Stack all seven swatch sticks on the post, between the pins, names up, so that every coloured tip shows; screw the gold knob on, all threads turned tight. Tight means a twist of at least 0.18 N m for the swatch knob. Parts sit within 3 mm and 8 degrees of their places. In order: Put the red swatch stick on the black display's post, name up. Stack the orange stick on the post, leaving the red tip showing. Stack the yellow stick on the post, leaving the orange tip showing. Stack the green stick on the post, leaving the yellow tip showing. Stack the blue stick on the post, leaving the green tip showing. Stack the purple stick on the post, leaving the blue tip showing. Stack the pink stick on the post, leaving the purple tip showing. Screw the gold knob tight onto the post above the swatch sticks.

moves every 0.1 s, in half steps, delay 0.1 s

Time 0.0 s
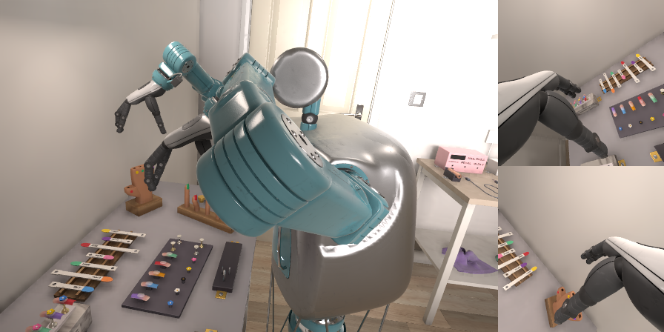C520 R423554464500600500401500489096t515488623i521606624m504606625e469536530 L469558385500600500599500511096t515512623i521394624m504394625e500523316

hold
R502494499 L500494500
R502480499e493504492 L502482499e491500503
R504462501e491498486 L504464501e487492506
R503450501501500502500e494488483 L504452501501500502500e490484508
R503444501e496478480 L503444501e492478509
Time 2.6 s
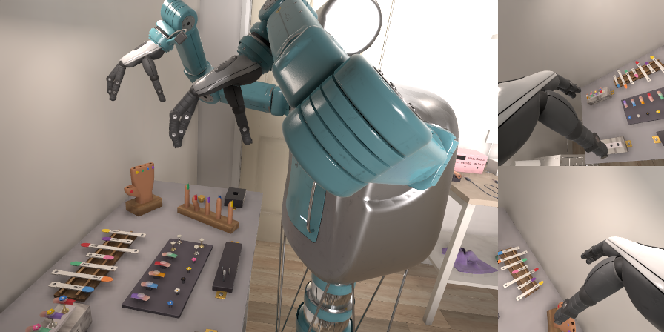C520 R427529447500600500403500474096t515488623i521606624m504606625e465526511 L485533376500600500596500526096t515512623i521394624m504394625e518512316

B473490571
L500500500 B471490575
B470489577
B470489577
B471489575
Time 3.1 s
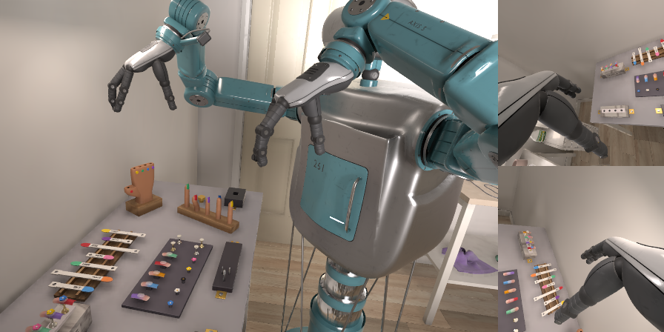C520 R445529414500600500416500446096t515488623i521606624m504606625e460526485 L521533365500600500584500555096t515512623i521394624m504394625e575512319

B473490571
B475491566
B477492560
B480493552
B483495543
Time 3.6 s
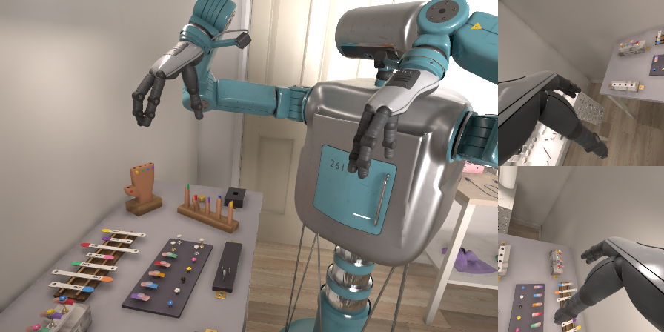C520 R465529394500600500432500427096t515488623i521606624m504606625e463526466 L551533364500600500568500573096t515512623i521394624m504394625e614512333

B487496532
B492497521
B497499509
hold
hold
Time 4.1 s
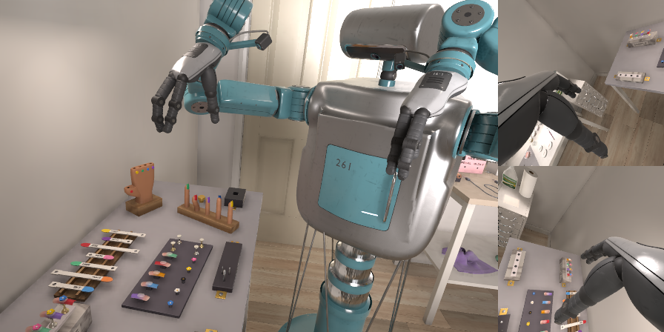C520 R471529389500600500437500422096t515488623i521606624m504606625e464526461 L559533365500600500563500578096t515512623i521394624m504394625e624512338

hold
hold
hold
Ri498500500m500487500
Ri496500500m500461491
Ri495500500m501443468
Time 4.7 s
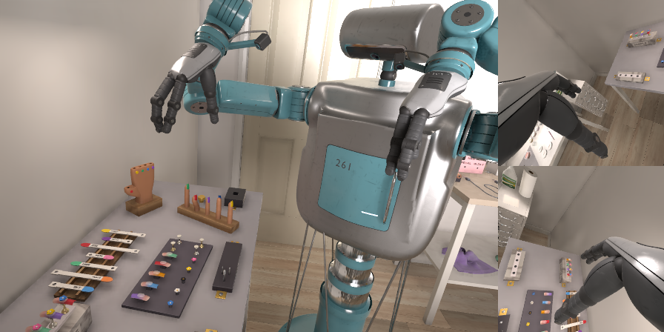C520 R471529389500600500437500422096t515488623i520606624m504599625e464526461 L559533365500600500563500578096t515512623i521394624m504394625e624512338

Rm502452453
Ri498500500m502475459
hold
Rm501499492
hold
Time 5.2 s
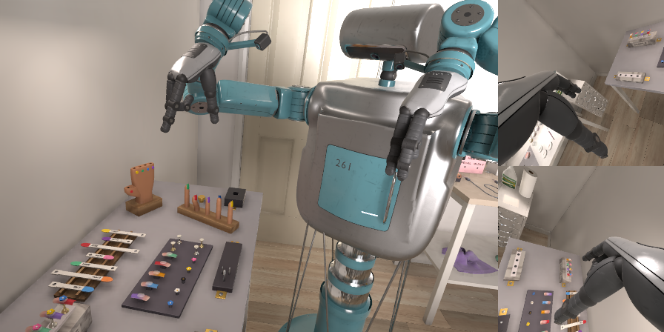C520 R471529389500600500437500422071t515488623i516605624m506544576e464526461 L559533365500600500563500578096t515512623i521394624m504394625e624512338

R498502501t500504501i499496501m500500499
R495508504500498500500t500510501i499490501
R488516508500496500500t500511501i500489501e492504522
R479530513500494500500t500513500i500487500e489512531
R470542518500492500500t500512500i500487500e487526542
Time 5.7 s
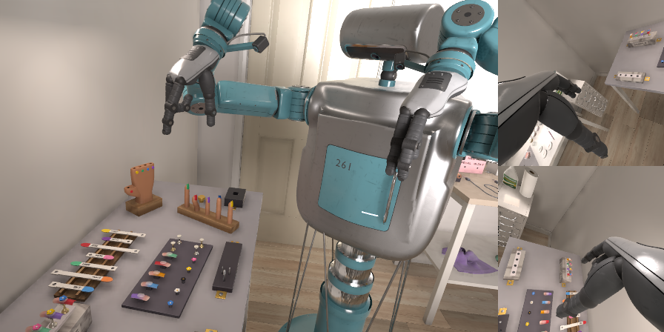C520 R469532390500600500438500421056t515498624i515595625m506544574e463528465 L559533365500600500563500578096t515512623i521394624m504394625e624512338

R460558524500488500500t500513500i500487500
R451568529500486500500t500514500i500487500
R446576533500484500500t500513500i500488500
R442578534500484500500t500511500i500488500
R442580534500484500500t500509500i500489500
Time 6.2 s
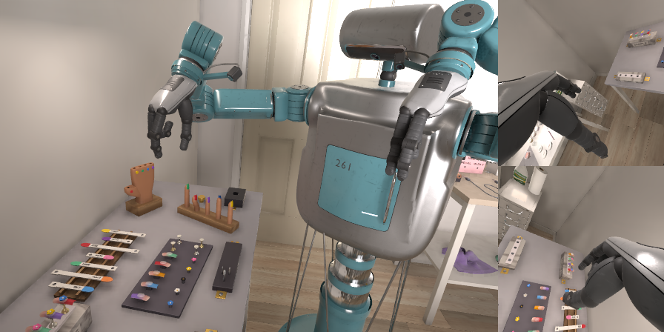C520 R457549397500600500448500414027t515517624i515575625m506544574e460539482 L559533365500600500563500578096t515512623i521394624m504394625e624512338

R442582534500484500500t500508500i500495500
R442582534500484500500t500507500i500495500
R442580534500484500500t500504499i500494499m500500499
R442580534500484500500t500499500i500499500m499500500
R442580534500484500500t500502500i500498500m499500500
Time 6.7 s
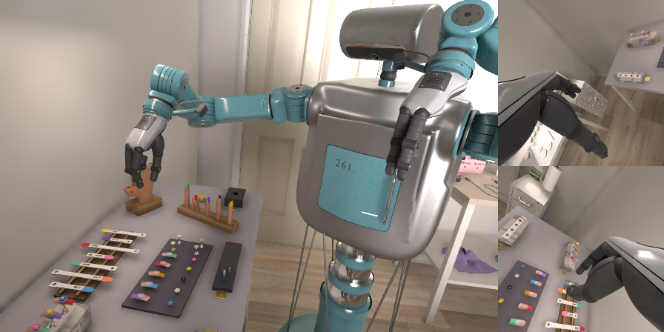C520 R443568405500600500461500408013t515527624i515566625m506544574e461545495 L559533365500600500563500578096t515512623i521394624m504394625e624512338

R442580536500484500500t501511497i502490497m500500498
R442580536500484500500t500502500i499500500m501500500
R442582534500484500500i499502501
R442582534501484502500e505514503
R442580534501484502500
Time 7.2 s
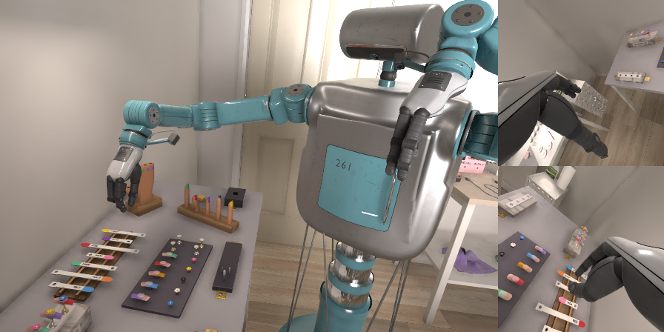C520 R426592415501600500476501403009t515530624i515564625m507544574e463551501 L559533365500600500563500578096t515512623i521394624m504394625e624512338

R446578533499484503500i500501500
R453578529500486500500
R461570522500490500500
R473560515501492502500
R484550510501494502500
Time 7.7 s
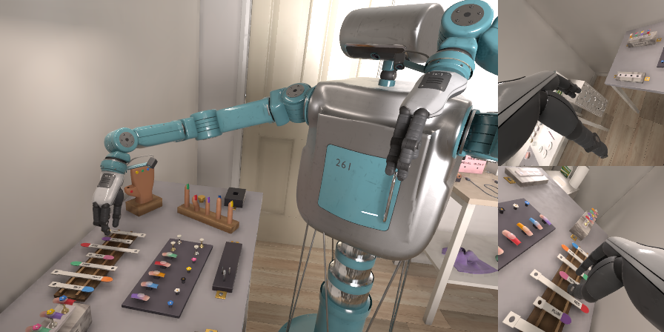C520 R413612423501600500488500401011t515528624i515565626m507544574e465558495 L559533365500600500563500578096t515512623i521394624m504394625e624511338

R491534505
R496520501
hold
R500502500
hold
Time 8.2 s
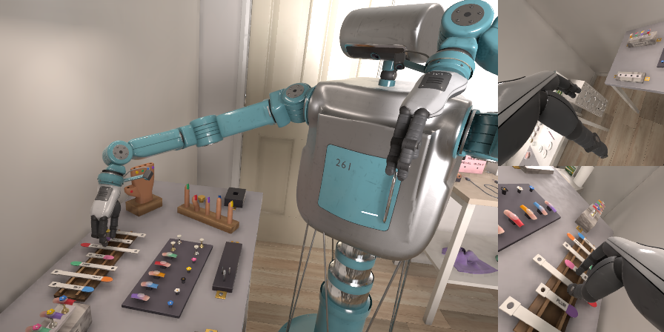C520 R412618424500600500490500401011t515528624i515565626m507544574e465560492 L559533365500600500563500578096t515512623i521394624m504394625e624511338

hold
R500506500
R501512502
R500522500
R500526500
R500524500
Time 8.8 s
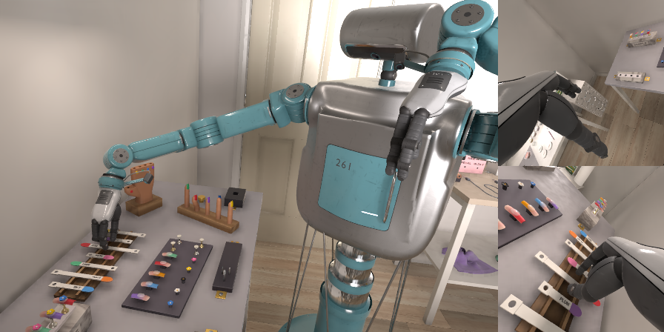C520 R412622424500600500490500401011t515528624i515565626m507544574e466561492 L559533365500600500563500578096t515512623i521394624m504394625e624511338

R500516500
R500508500
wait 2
Rt500502500i500498500
Rt500503500i500496499
Rt500502500i500497500
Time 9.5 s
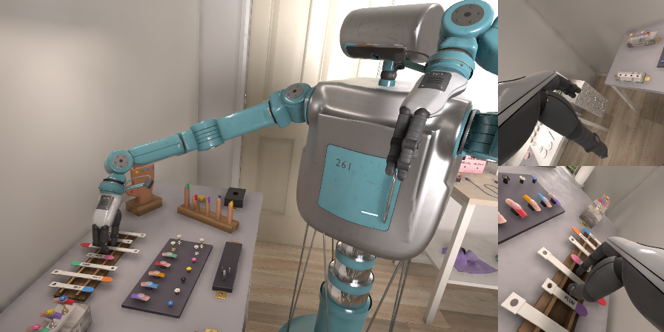C520 R412625424500600500490500401009t515530624i515564626m507544574e466562490 L559533365500600500563500578096t515512623i521394624m504394625e624511338

Rt500504500i501495500
Rt500504500
Ri501495500
Rt500504500i500495500
Rt499500500i500497500
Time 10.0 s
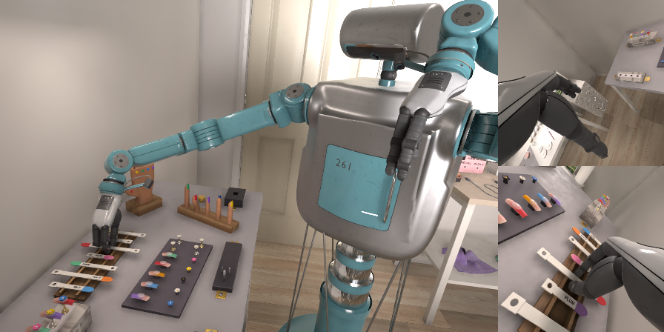C520 R412625424500600500490500401002t515534624i516558626m507544574e466562490 L559533365500600500563500578096t515512623i521394624m504394625e624511338

R500502500t500503499i500496498
Rt500508498i501493497m500500497
Rt501508497
Rt501509498i501493498m500500497
Rm500500497
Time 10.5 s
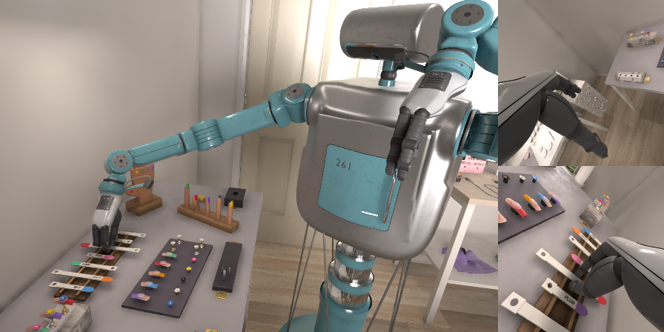C520 R412625424500600500490500401001t515534624i516557625m507544571e466562490 L559533365500600500563500578096t515512623i521394624m504394625e624511338

Rm500500497
Rm500500497
R500498500
R500492500m500500497
R500482500
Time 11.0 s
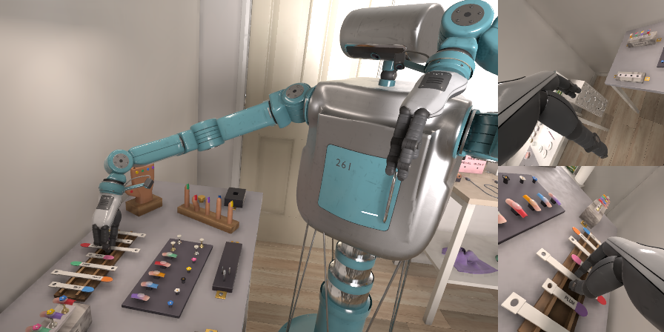C520 R412624424500600500490500401001t515535624i516557625m507544568e466562490 L559533365500600500563500578096t515512623i521394624m504394625e624511338

R504466499498502501500
R510452499498506501500t501507498m500500497
R525450500500516500500
R544456498502526499500
R558470496500534500500m500501498e504470568
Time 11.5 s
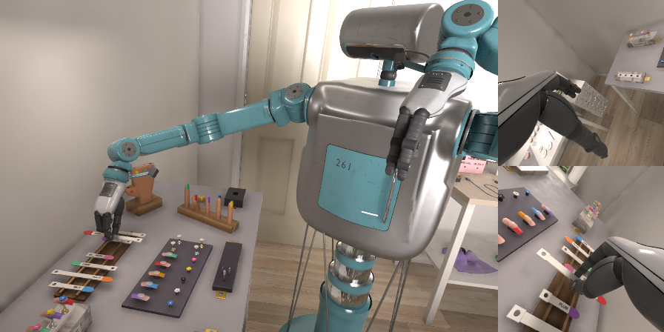C520 R417613424499600500479500402001t515535624i516557625m507544564e466557501 L559533365500600500563500578096t515512623i521394624m504394625e624511338

R564486496499536498500e504472558
R568496494499536498500
R566498495499538498500
R565498493497538499500
R566500495499538498500
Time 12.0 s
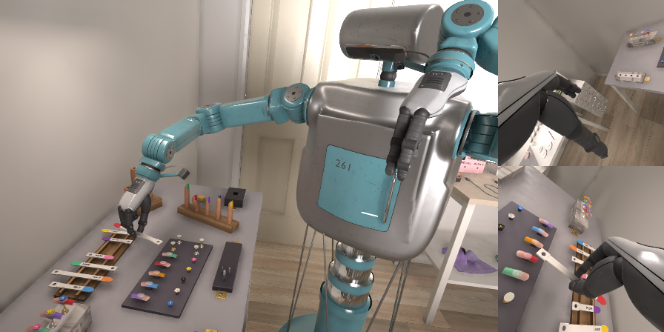C520 R434611423499600500448500415001t515535624i516557625m507545562e467553512 L559533365500600500563500578096t515512623i521394624m504394625e624512338

R564500496499538498500
R561500494499538498500
R563500494499536498500
R563500494500536500500
R563500494500538500500
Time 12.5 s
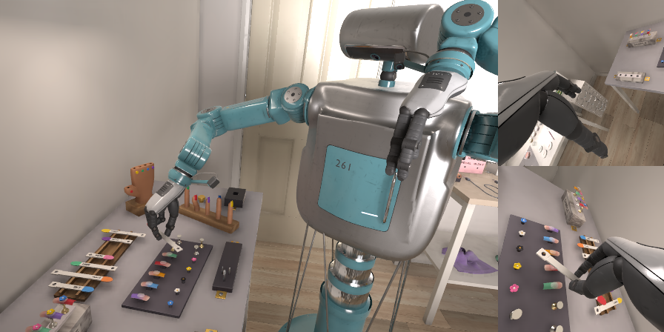C520 R451611421500600500422500437001t515535624i516557625m507545562e468558511 L559533365501600500563500578096t515512623i521394624m504394625e624512338

R562500496500538500500
R562500496500538500500
R564500496500538500500
R564502496500536500500
R562502496502536499500
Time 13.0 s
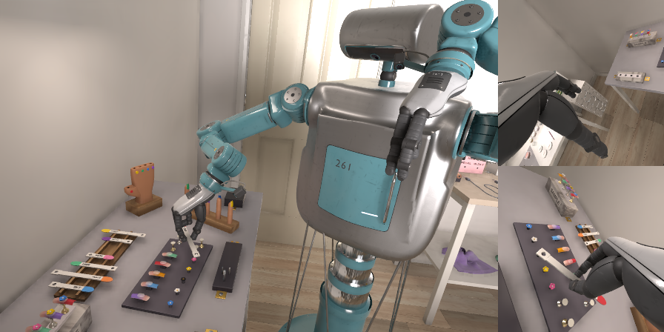C520 R468611420500600499406499467001t515535624i516557625m507545562e471570500 L559533365501600500563500578096t515512623i521394624m504394625e624512338

R556500496502532499500
R549500494502528499500e509520446
R546500493499524498500e476466441
R545502496499524498500e451418430
R538504500502524499500e454408427
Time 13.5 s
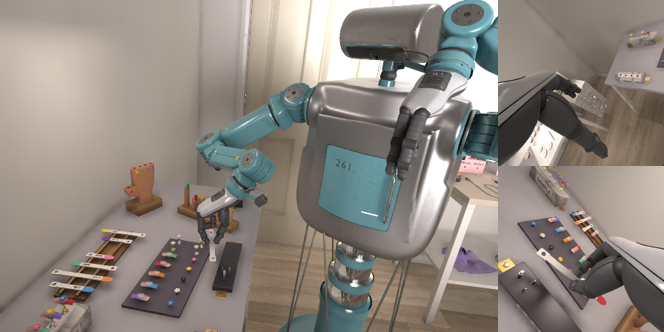C520 R480611419500600499401500490001t515535624i516557625m507545562e472572488 L559533365501600500563500578096t515512623i521394624m504394625e624512338

R536506501502524499500e473420425
R538512500502526499500e490444425
R538518500502526499500e502466432
R527520499502518499500e504482454
R514518497499508498500e504492475
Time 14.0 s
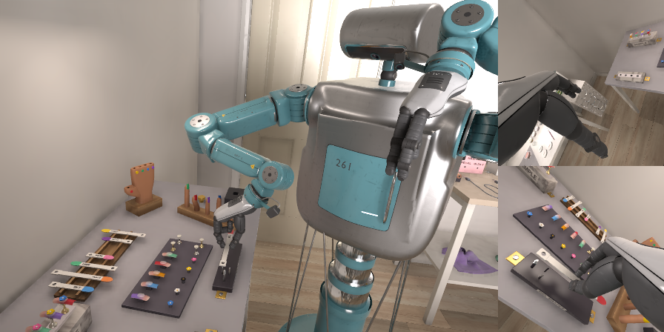C520 R490614419499600500401499512001t515535624i516557625m507545562e466555468 L559533365501600500563500578096t515512623i521394624m504394625e624511338

R504512499
hold
hold
hold
R500502500
R500506500502500499500
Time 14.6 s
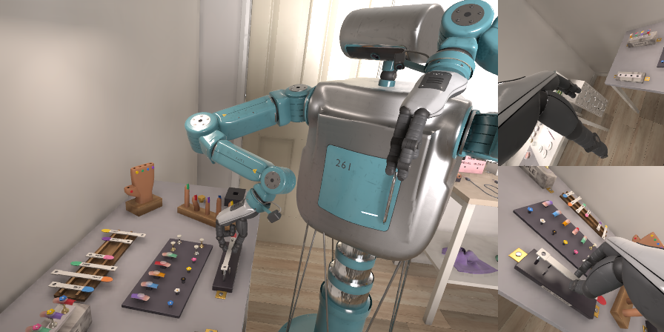C520 R491616419500600500401500514001t515535624i516557625m507545562e466554465 L559533365500600500563500578096t515512623i521394624m504394625e624512338

R500510500
R499512498
R500514500
R500514500
R500512500
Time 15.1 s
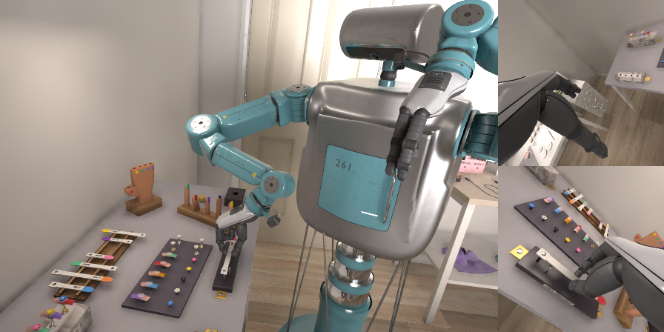C520 R491620419500600501401500514001t515535624i516557625m507545562e467556465 L559533365500600500563500578096t515512623i521394624m504394625e624512338

R500512500
R500508500
hold
hold
R500504500
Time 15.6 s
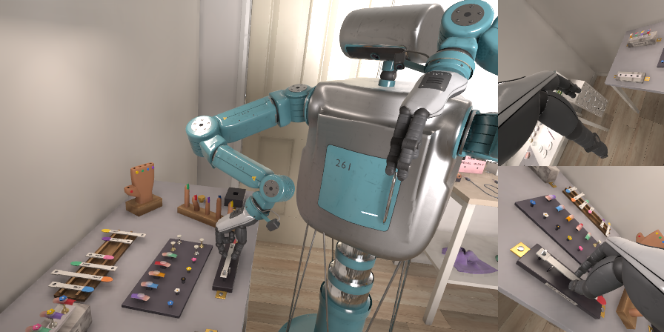C520 R491621419500600500401500514001t515535624i516557625m507545562e467557465 L559533365500600500563500578096t515512623i521394624m504394625e624512338

R500508500
R500508500
R500506500
R500506500
R500506500t501506498i501494498
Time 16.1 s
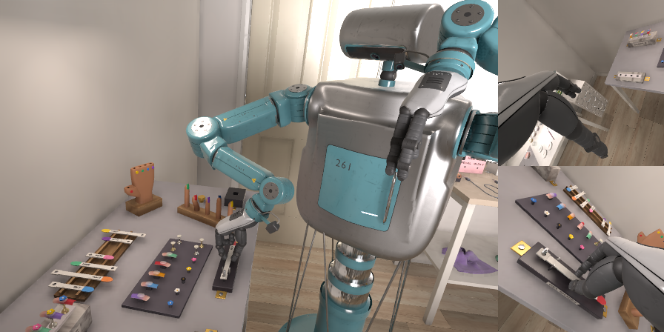C520 R491623419500600500401500514001t515535624i516557625m507545562e467558465 L559533365500600500563500578096t515512623i521394624m504394625e624512338

Rt500502499i500498499
Rt500499500i500501500
Rt500499500
Rt500498500i500502500
Rt500498500i499503500
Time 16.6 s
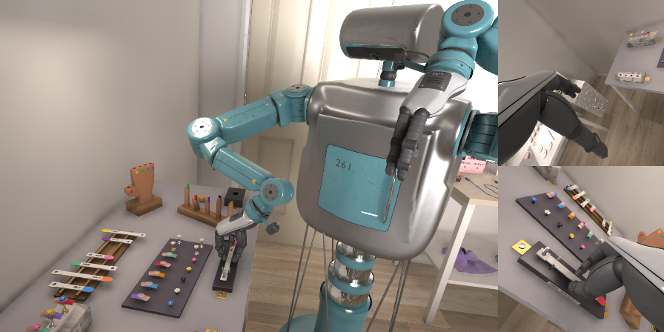C520 R491624419500600500401500514004t515533624i516559626m507545562e468558465 L559533365500600500563500578096t515512623i521394624m504394625e624512338

Rt500494500i499507500m500500502
Rt500496500i499506500
Ri500504500m499499507
Ri500501500m499499504
Rm499499507
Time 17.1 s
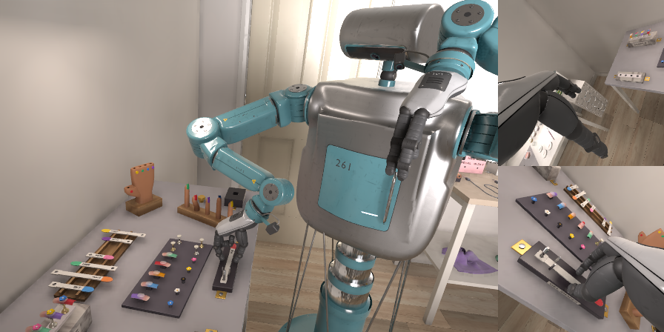C520 R491624419500600500401500514011t515529624i515566626m506544568e468558465 L559533365500600500563500578096t515512623i521394624m504394625e624512338

R500492500m500500505
R498482501m500500505
R496464499500498500500e492476501
R490452495500494500500m500500502
R470452491504482501500
